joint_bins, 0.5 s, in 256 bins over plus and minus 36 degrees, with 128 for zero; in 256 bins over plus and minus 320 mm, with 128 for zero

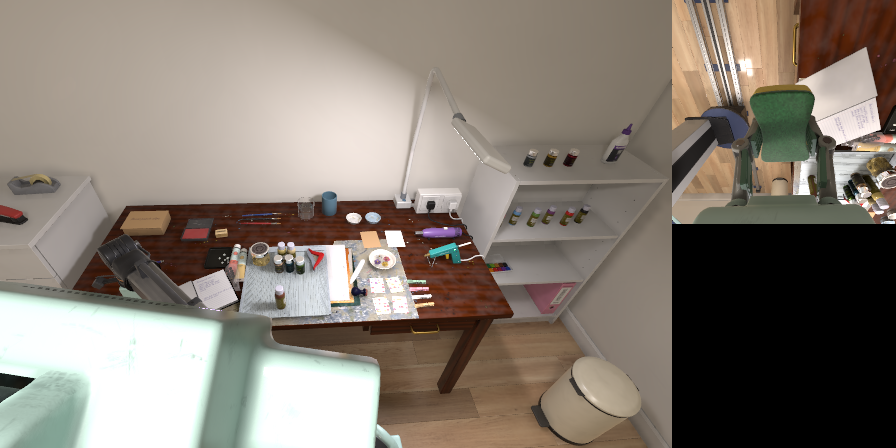R joints -45 96 107 140 0 -96 -45, 544 501 179, 0 0 -100, 100 0 0, 50. Torso joints 589. Base. Camera -81 61 1004, 75 -11 -65, -11 -99 3

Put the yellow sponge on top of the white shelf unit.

128 128 128 128 128 128 128 130 128 126 67 129
